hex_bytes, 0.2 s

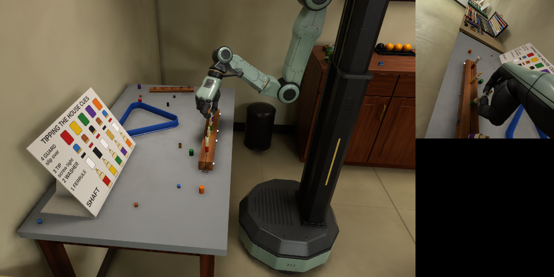R 13 646 1141, -1 100 -3, -53 -3 -85, 1, tips 22 40 128, 25 67 131, 8 54 76, -13 52 68. Base. Camera 767, 0 55 83, 100 -1 0

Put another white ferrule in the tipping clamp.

80580C82D800800800FFF800800800800800800800800800800800800800800800
